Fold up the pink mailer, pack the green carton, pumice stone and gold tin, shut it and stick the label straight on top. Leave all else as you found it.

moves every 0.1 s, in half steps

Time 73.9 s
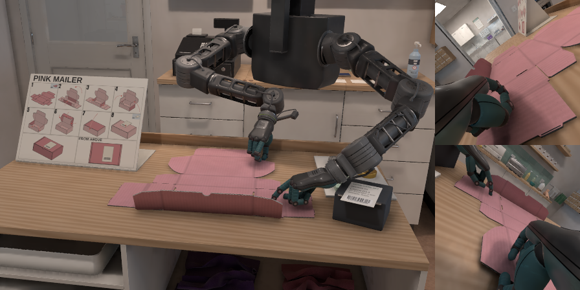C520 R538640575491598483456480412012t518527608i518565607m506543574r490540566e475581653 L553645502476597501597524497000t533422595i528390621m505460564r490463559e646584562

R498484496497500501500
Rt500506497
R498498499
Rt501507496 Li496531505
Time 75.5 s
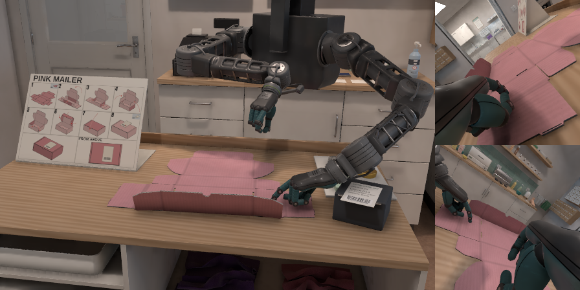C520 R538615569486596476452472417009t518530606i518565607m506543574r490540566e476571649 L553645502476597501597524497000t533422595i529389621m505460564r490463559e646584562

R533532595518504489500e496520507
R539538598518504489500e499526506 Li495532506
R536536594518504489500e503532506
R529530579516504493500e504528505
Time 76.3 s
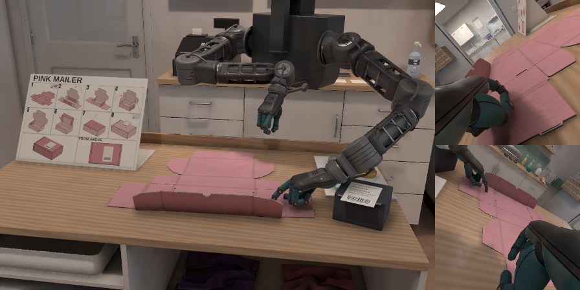C520 R548624597495600494447492416010t518530606i518565607m506543574r490540566e476579651 L553645502476597501597524497000t533422595i529389621m505460564r490463559e646584562

hold
R499506502
R489520480500496500500
R476536454497492501500 Li496531505
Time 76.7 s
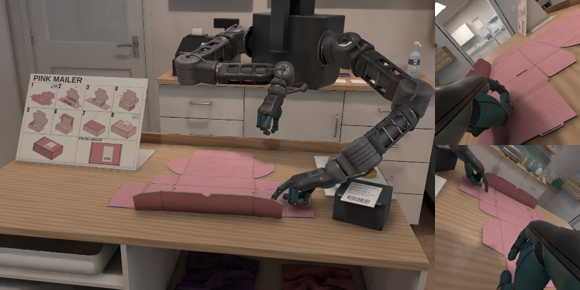C520 R547625595495600494447492415010t518529606i518565607m506543574r490540566e476579652 L553645502476597501597524497000t533422595i529390621m505460564r490463559e646584562

R467546437496488502500
R469548437494488503500e492500507
R473556446494488503500e495504504 Li496531506
R478560458495490501500e497510505
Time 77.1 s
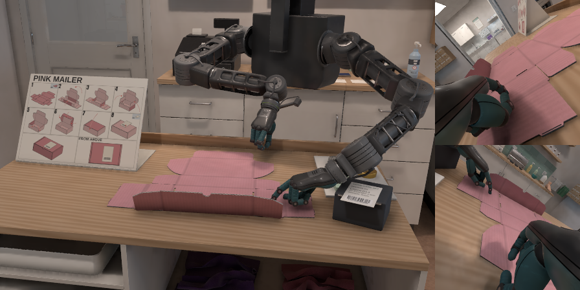C520 R541635582494599490454488412010t518530606i518565607m506543574r490540566e474579653 L553645502476597501597524497000t533422595i529390621m505460564r490463559e646584562

R487552479
R496536495 Li496531506
R500520504
hold
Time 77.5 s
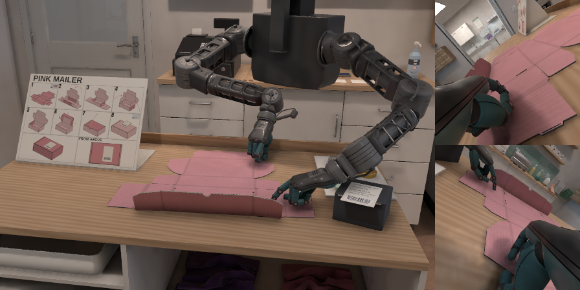C520 R539642578494599488457487411010t518529606i518565607m506543574r490540566e474582654 L553645502476597501597524497000t533422595i529389621m505460564r490463559e646584562

hold
R503502506
hold
R503504506 Li496532506
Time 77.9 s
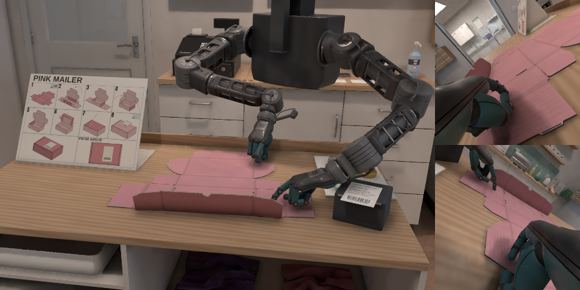C520 R539642578494599488457487411010t518529606i518565607m506543574r490540566e474582654 L553645502476597501597524497000t533422595i529389621m505460564r490463559e646584562

R501506507
R501510507
R501510507
R501510505
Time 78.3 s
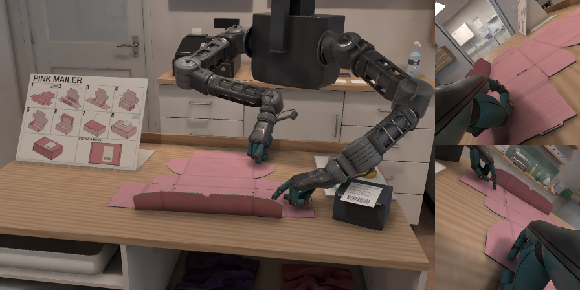C520 R539643578494599488457487411009t518530606i518565607m506543574r490540566e474583654 L553645502476597501597524497000t533422595i529389621m505460564r490463559e646584562

R501502505
hold
Rt500499501
R501502507 Li495532506
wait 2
R501504505
R501504503
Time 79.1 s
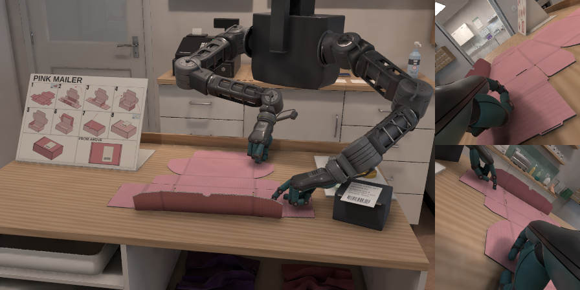C520 R539643578494599488457487411010t517529606i518565607m506543574r490540566e474583654 L553645502476597501597524497000t533422595i529389621m505460564r490463559e646584562

R499504502
R497504501
R497504501
R498504499
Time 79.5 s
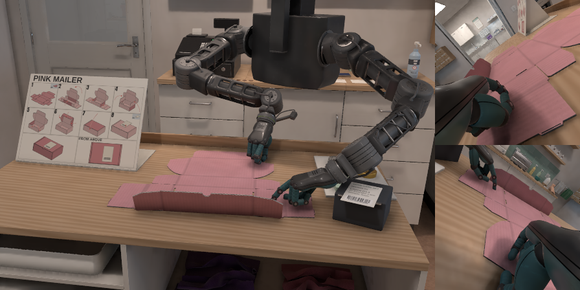C520 R538643577494599488457487411010t517529606i518565607m506543574r490540566e474583654 L553645502476597501597524497000t533422595i529389621m505460564r490463559e646584562

R498504499
R497504501
R497504501t500500501
R497504501
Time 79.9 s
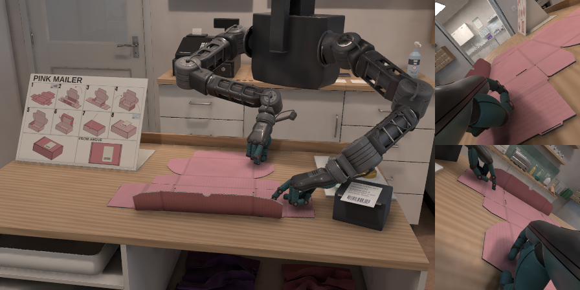C520 R538643576494599488457487411010t517529606i518565607m506543574r490540566e475583654 L553645502476597501597524497000t533422595i529389621m505460564r490463559e646584562

R498504499
R501502507
R501504507
Li497533506
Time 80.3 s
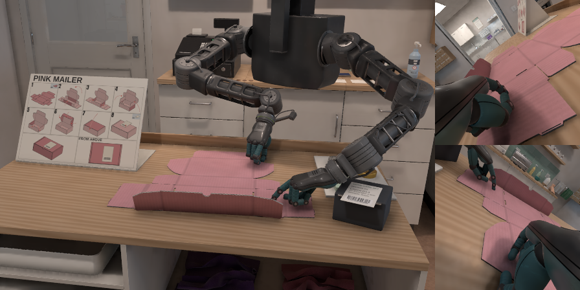C520 R538643576494599488457487411010t517529607i518565607m506543574r490540566e474583654 L553645502476597501597524497000t533422595i529389621m505460564r490463559e646584562

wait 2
Rt501501500
hold
R501506503
R499506502
R501502505
R501504505 Li496533505
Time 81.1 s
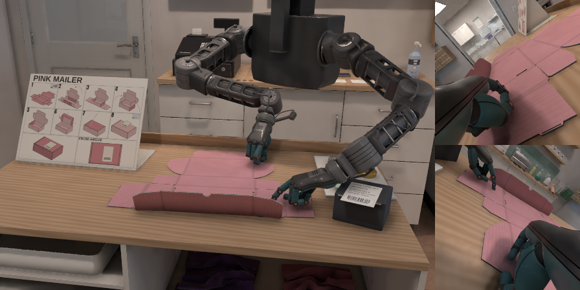C520 R538643576494599489457487411010t517529607i518565607m506543574r490540566e475583654 L553645502476597501597524497000t533422595i529389621m505460564r490463559e646584562

hold
hold
Li495532505
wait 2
R501504503t501502499
R501504498498500499500 Li496531505
R499500497495500501500
